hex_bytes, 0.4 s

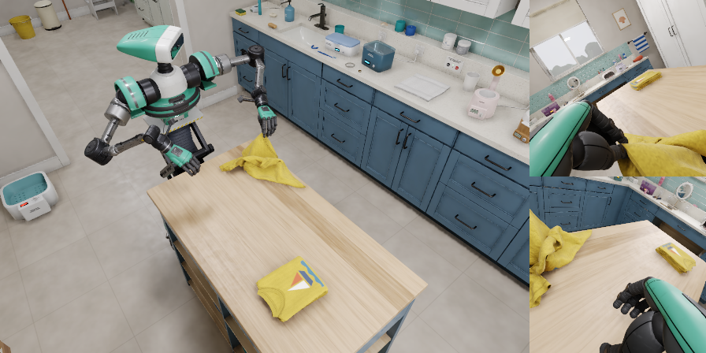R -369 1031 1150, 11 97 23, 89 1 -46, 50, tips 15 14 125, 21 79 125, 4 79 125, -13 80 121, -27 82 109. L -47 1044 1376, 1 87 -50, -36 47 81, 0, tips 15 -42 125, 21 -55 127, 4 -49 126, -13 -47 122, -27 -49 109. Base. Camera 1200, -3 69 72, 100 5 0

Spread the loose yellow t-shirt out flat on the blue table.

8008008008008008007AC8008008008008008008008008008008008008008008006407EA6DF79D89E796FFF800800800800800800800800800800800800800800800800800800
